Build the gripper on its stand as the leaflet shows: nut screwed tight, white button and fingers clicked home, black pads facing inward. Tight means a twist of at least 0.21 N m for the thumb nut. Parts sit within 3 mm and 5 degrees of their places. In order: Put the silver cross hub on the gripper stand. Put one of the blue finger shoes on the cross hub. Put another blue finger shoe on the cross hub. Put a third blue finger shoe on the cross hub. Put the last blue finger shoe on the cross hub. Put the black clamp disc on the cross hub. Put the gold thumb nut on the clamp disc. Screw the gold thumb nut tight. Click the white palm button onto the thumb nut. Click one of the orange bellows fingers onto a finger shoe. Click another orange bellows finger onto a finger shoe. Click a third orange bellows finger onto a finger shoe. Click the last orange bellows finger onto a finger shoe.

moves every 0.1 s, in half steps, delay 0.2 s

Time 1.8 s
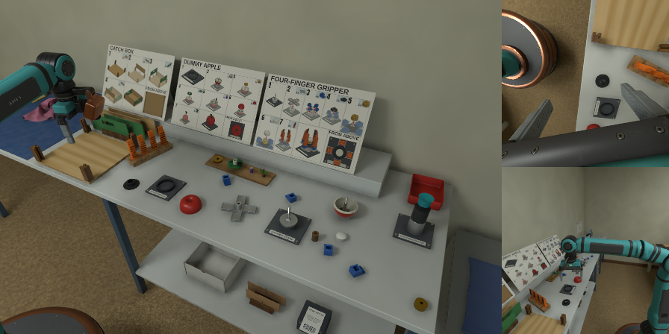C538 R347654501500600500514500599110

R576444431502452476500
R589434421503444470500
R594432416505440468500
R596430416508438469500
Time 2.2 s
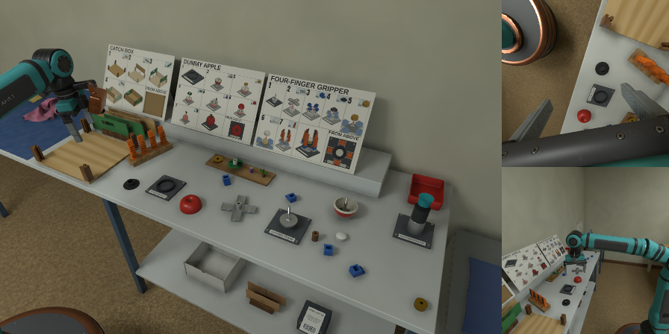C538 R357647492510599502491499600110

R595430417511438470500
R594432420514438471500
R592430420516438470500
R591430423517438473500
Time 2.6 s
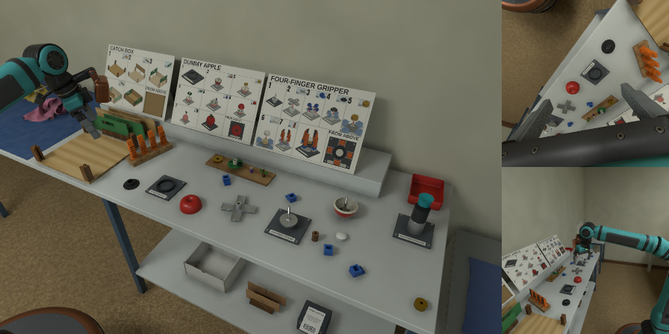C538 R374636478525596514455499589110

R589430425520440475500
R581434430521444478500
R567442437521452482500
R552454453517464486500
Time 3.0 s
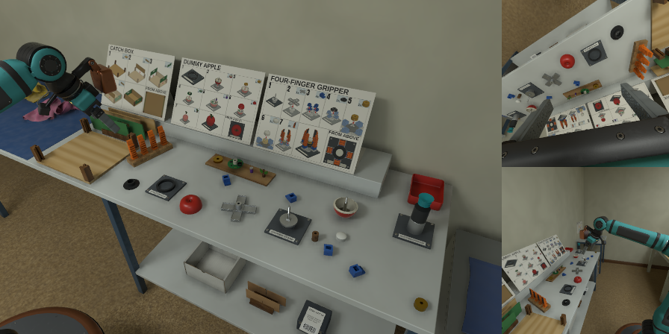C538 R390624465530589534425500566110

R536470468511476492500
R517482482507486496500
R505492493
hold
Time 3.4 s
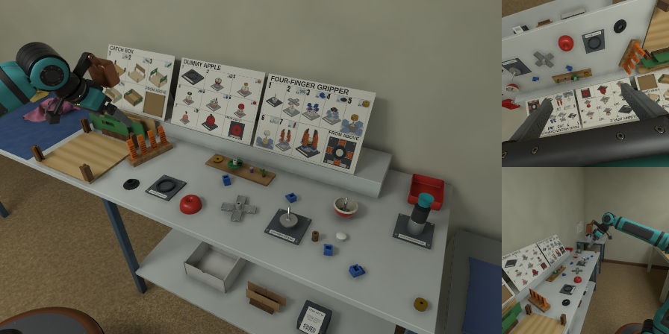C538 R399617457527583549413500549110

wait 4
R495496498
hold
hold
hold
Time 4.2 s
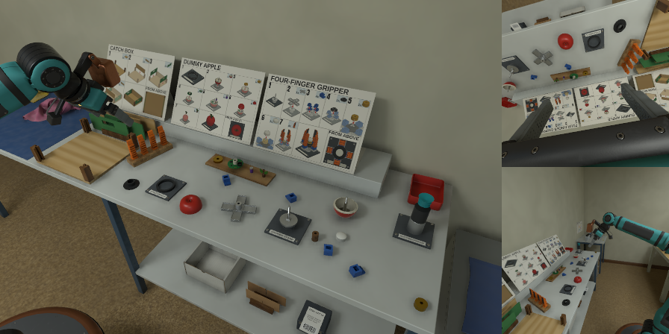C538 R400616456527582550412500547110

hold
B503500500
B510501500
B522501500
B534502500
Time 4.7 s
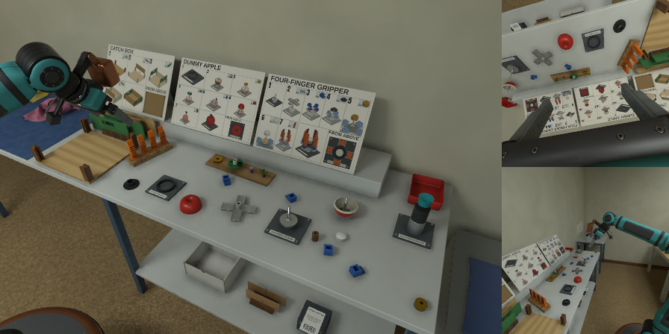C538 R399616456527582550412500547110

B545502500
B554503499
B561503499
B567503500
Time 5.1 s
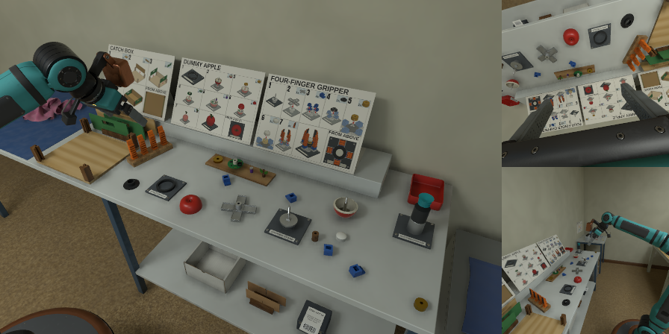C538 R412616455527582550412500547110

R499498498 B570503500
B571503499
B569503499
B566503500
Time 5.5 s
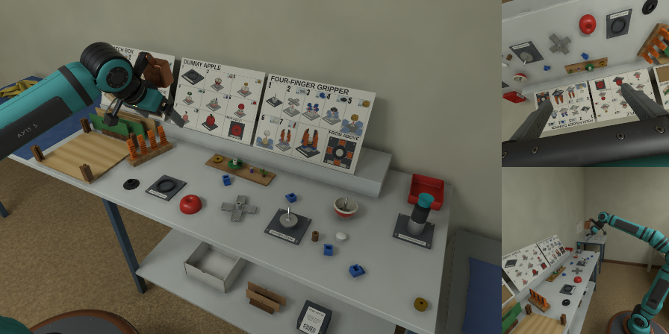C538 R438616452527582550412500547110

B560503500
B553503500
B544503500
B533502500
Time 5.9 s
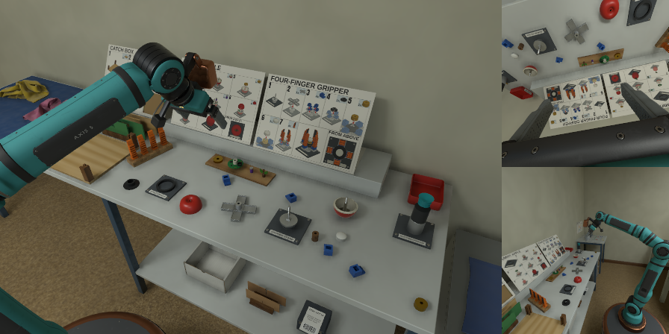C538 R466616449527582550412500548110

B521501499
hold
hold
hold
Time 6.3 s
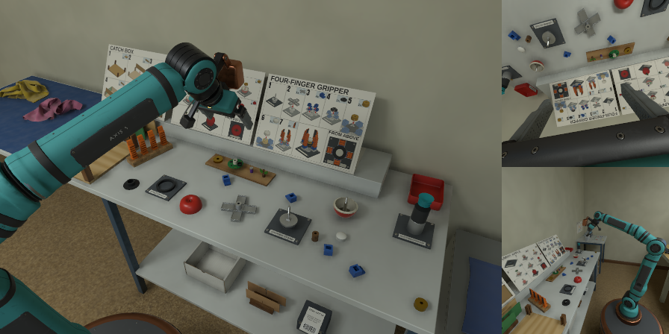C538 R480616448527582550412500548110

hold
hold
R497520504496498502460
R495544512493498504460
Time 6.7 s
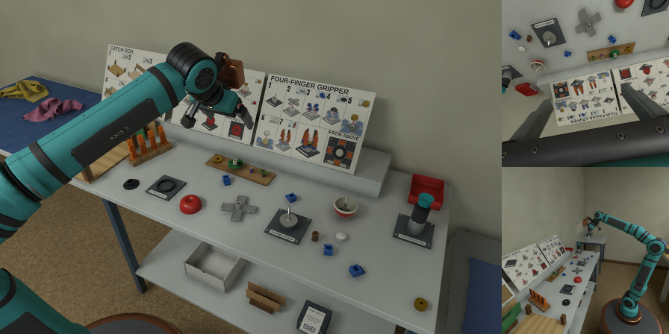C538 R480616448527582550412500548110

R495584525486496508460
R497612533481494510469
R497632538477492512500
R497638538477492512500
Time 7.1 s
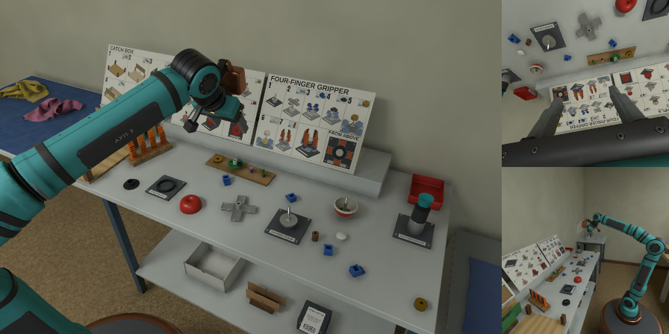C538 R480623450525585547412500547067

R495638538476492510500
R493638537476492510500
R496638537476492511500
R495636537476492511500
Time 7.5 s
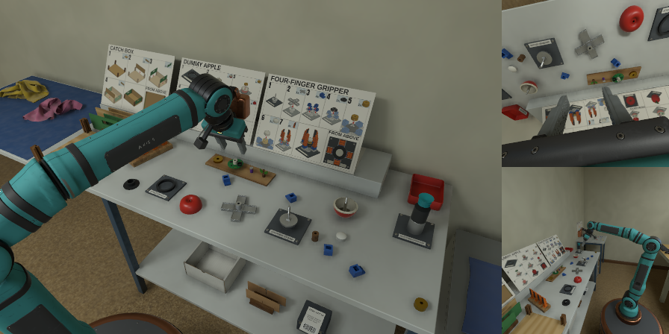C538 R480647456517592536410500543054

R496636537476492511500
R496636536476492510500
R496636536476492510500
R497634536476492510500
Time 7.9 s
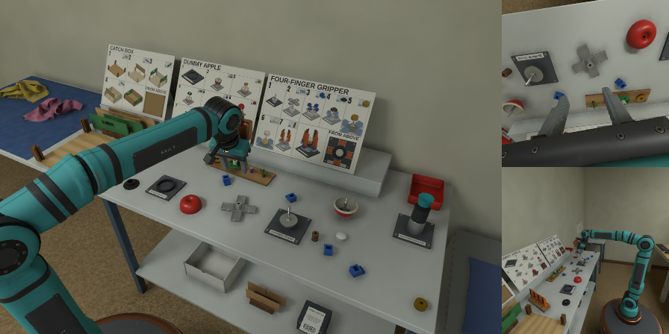C538 R479672463509597522408500538054

R496624534478494509500
R498608529479494508500
R497582522485496505500
R499554515491496503500
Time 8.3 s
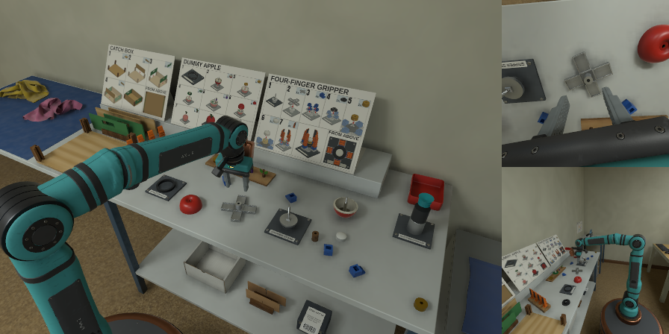C538 R479696470503600508406500534054

R498528507
hold
hold
hold
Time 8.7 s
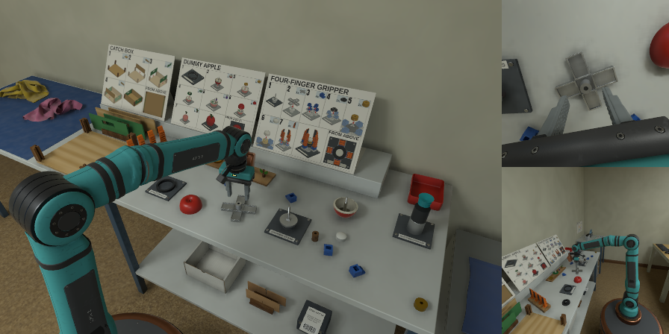C538 R479708473500600500405500532054

R497510499499500498490
R497524497
R495542497
R497548497
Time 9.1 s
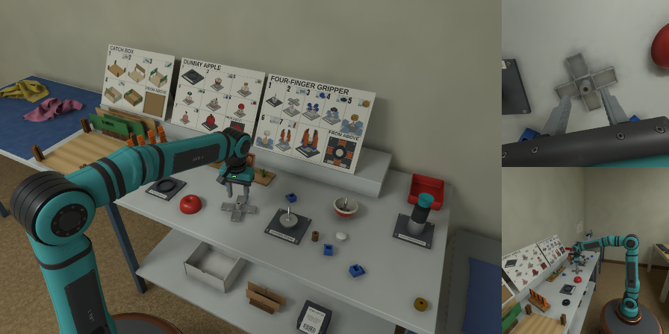C538 R479710474500600500405500532044

R497542499
R497532499
R497516499
hold
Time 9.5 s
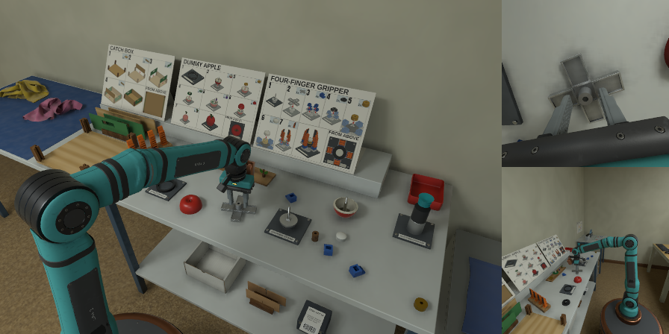C538 R479718473500600500405500532044

hold
R499498498500500500460
R499498498500500500460
R499498498500500500470
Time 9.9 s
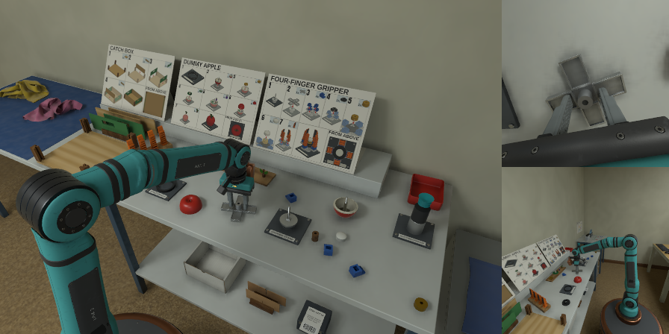C538 R479720473500600500405500531041

R497496499
hold
R497490499
R497484499
R497476499
R497472499
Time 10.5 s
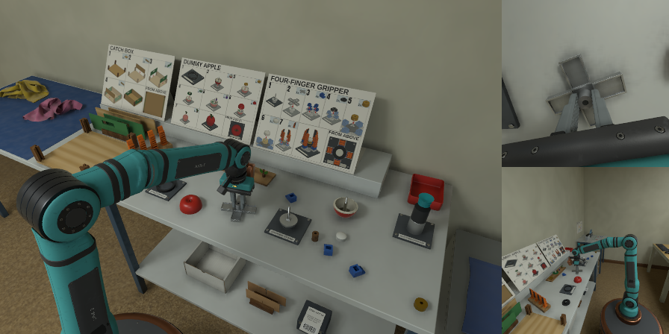C538 R479720473500600500405500532021

R500474500
R500478500
hold
hold
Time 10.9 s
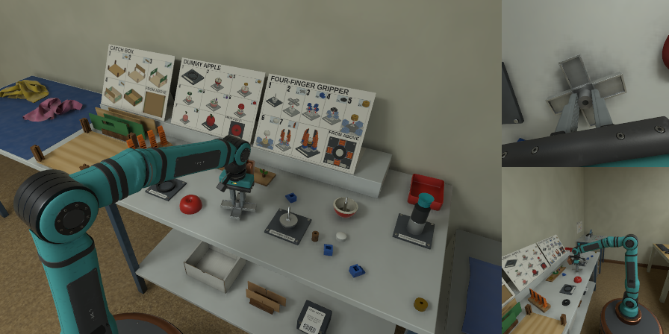C538 R479716473500600500405500531021

hold
R510474492500504500500
R527450485500506500500
R548414473500510500500
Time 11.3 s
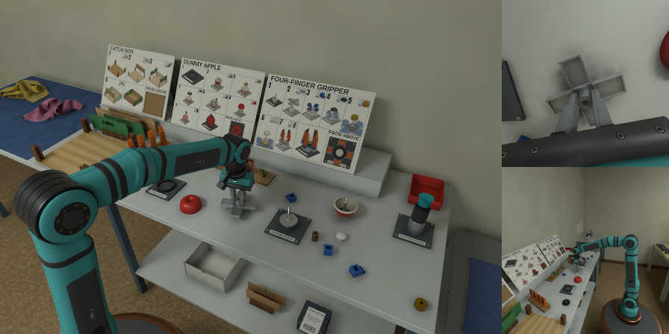C538 R479715473500600500405500532021

R568394464500514500500
R588394451499518498500
R608412441499522498500
R622434435499526498500
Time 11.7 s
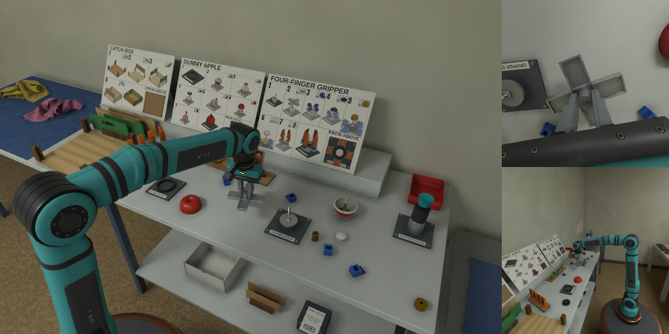C538 R488700469500600500407500538021

R627452432500528500500
R622472435500526500500
R605494442499522498500
R570516461499514498500
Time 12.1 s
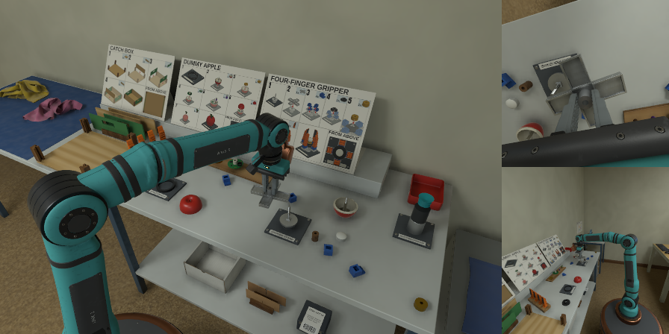C538 R509689458500600500414500552021

R534532479499508498500
R510526493
hold
hold
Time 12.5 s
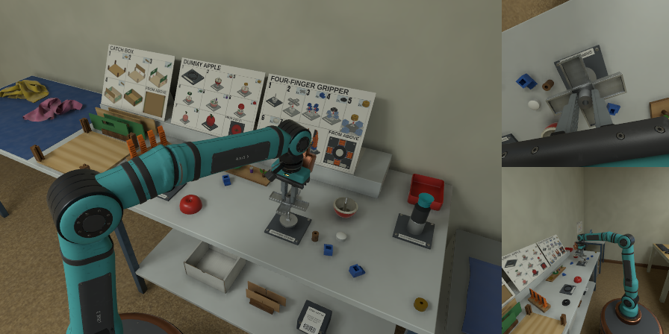C538 R521692451500600500419500559021

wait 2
R499502498
R500506497
R499508496
R499508496
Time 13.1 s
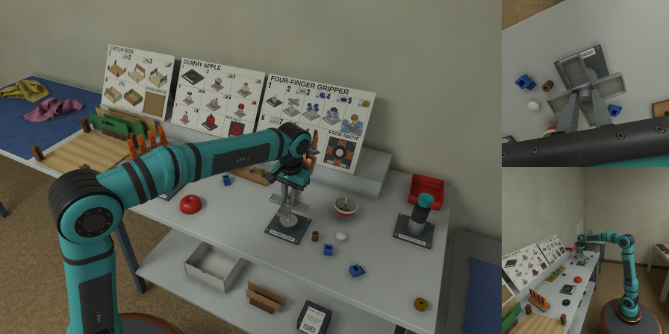C538 R522694451500600500419500559021

R498506497
R499506498
R497506500
R497508500
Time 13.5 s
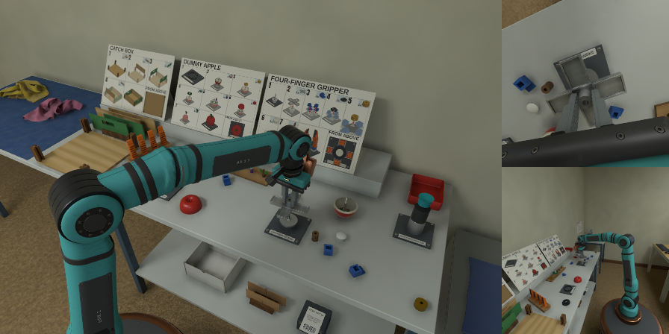C538 R522696451500600500419500559021

R497508500
R499508498
R499508498
R499510498
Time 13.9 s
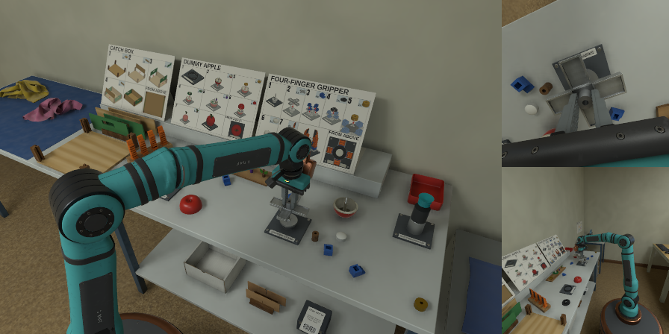C538 R522698451500600500419500559021

R499510498
R498510497
R496510498
R496510498
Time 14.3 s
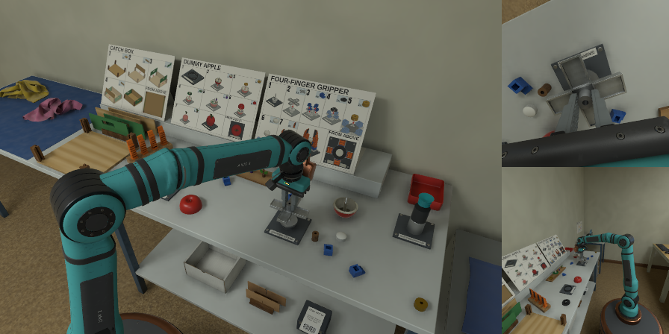C538 R522700451500600500419500559021

R497510500
R499510498
R499510498
R499510498
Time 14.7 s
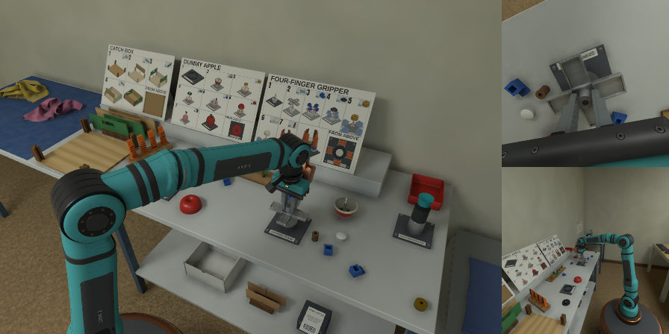C538 R522703451500600500419500559021

R499510498
R499510498
R497510500
R497508500
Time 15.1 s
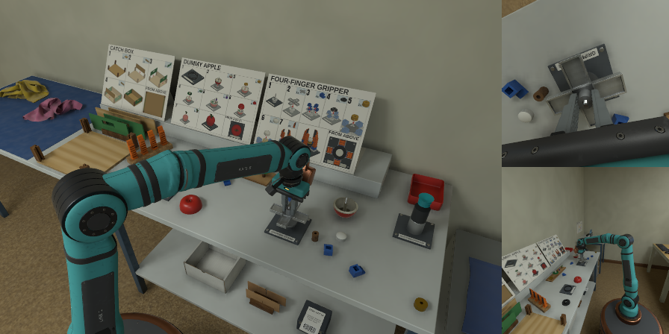C538 R522705451500600500419500559021

R497508500
R499508498
R498508497
R498508497
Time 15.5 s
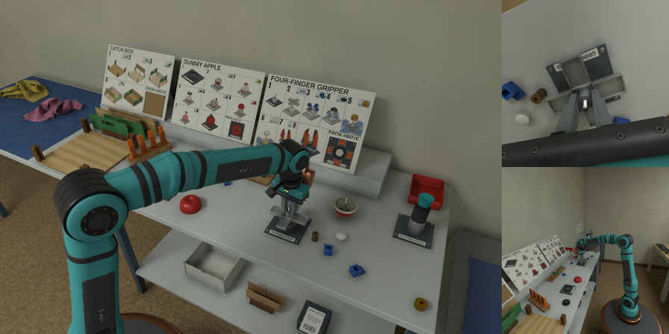C538 R522707451500600500419500559021

R498506497
R497504500
R497504500
R497504500
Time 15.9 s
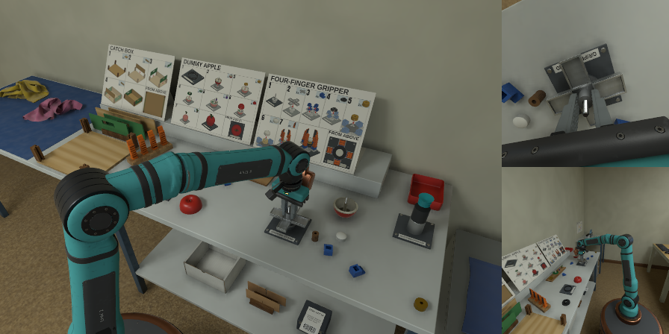C538 R522710451500600500419500559021

R499502498
R499500498
hold
hold
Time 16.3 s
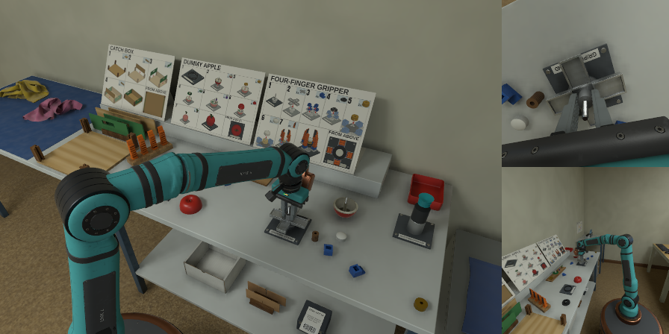C538 R522711451500600500419500559021

R499496498
hold
hold
hold
R497498500500500500513
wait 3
R499494498
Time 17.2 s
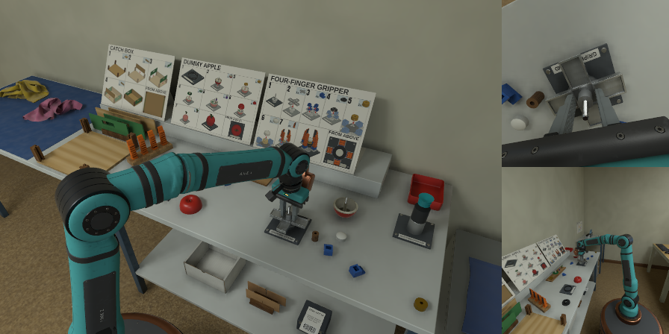C538 R522711451500600500419500559034

R498478497
R499454498
R499420506500504500500
R501400519500510500522
R509420556500524500500
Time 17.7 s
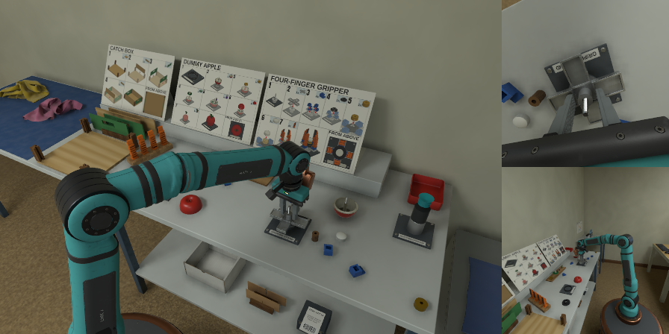C538 R522708451500600500419500559034

R514462595500540500500
R521510623500552500500
R522536628500554500500
R517554607500546500500
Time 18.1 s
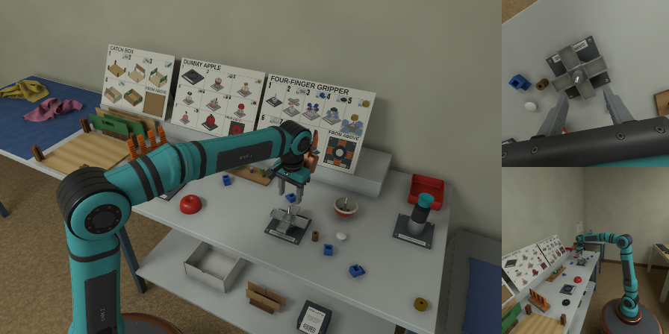C538 R523695459500600500427500569056

R513564582501536498500
R507560555501526498500
R503546534501516498500
R500524518
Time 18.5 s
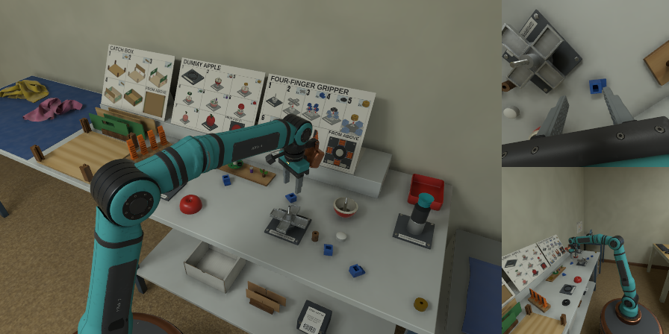C538 R527703479500600499450501587056

hold
hold
hold
hold
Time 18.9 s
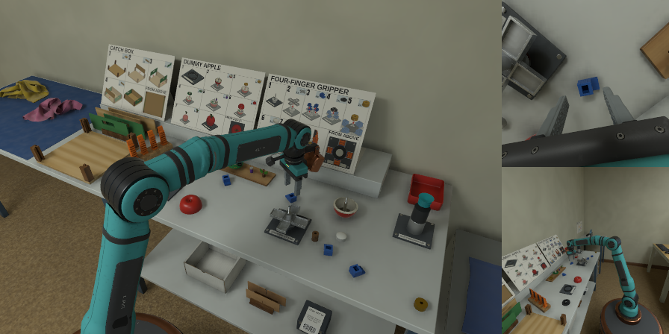C538 R528710484500600499456501590056

hold
hold
R499496497
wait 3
R500510500502502501490
R500524500502504501500
R500542500
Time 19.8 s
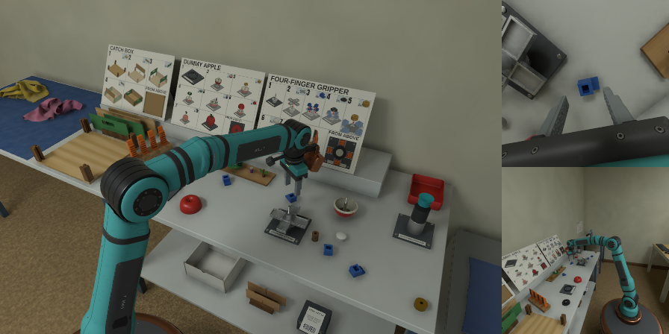C538 R528709484500600500456501590055

R498548499
R498542499
R498532499
R498516499
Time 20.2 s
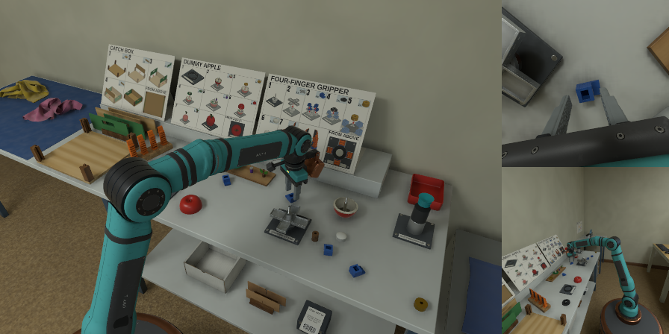C538 R528717484500600500458500591046

hold
hold
R499498497500500500460
R499498497500500500460
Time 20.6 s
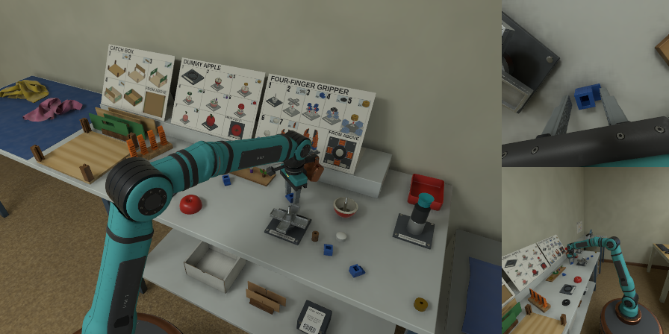C538 R528720484500600500458500591046

R499498497500500500464
hold
R498496499
R498490499
R498484499
R496476498
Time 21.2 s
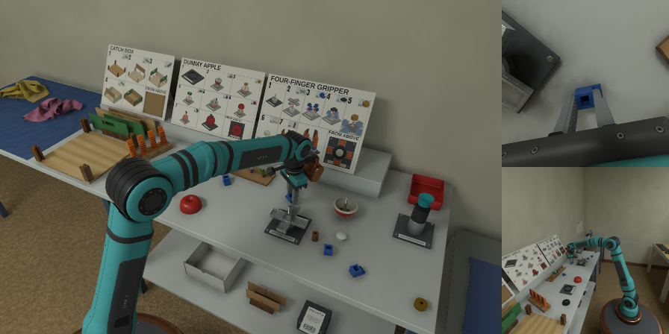C538 R528720484500600500458500591025

R496474498
R498474499
R498480499
hold
